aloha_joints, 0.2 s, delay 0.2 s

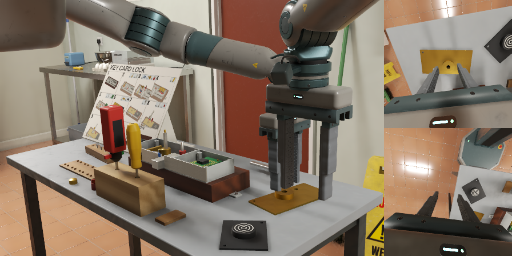R joints 87 74 -123 132 -117 64 -116, 376 -387 142, 0 1 -100, -1 100 1, 62. L joints 62 -15 -91 49 -116 77 -23, 583 -194 42, 0 0 -100, -100 0 0, 59. Torso joints 930. Base. Camera -209 -780 417, 64 73 -24, 74 -67 -5
[1.074, -0.260, -1.591, 0.861, -2.017, 1.346, -0.396, 0.46, 1.517, 1.284, -2.145, 2.302, -2.036, 1.124, -2.021, 0.48, 0.930, 0.000, 0.000, 0.000]

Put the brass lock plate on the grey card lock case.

[1.040, -0.281, -1.607, 0.785, -2.027, 1.299, -0.435, 0.46, 1.517, 1.284, -2.145, 2.302, -2.036, 1.124, -2.020, 0.48, 0.930, 0.000, 0.000, 0.000]
